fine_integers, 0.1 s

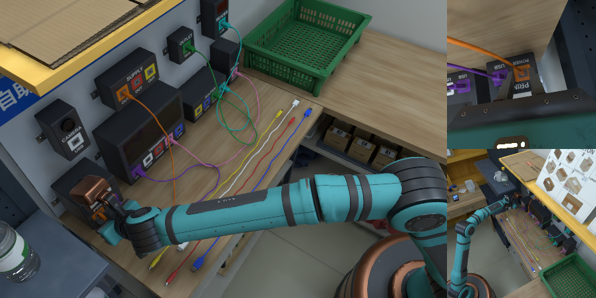R 1026 335 54, 80 -13 -59, 16 99 0, 30. Camera 550 616 906, 26 -57 -78, -91 -42 0
102614,33530,5434,1810,21909,-885,2959

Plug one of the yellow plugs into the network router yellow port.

102225,33697,5941,1799,21936,-892,2959
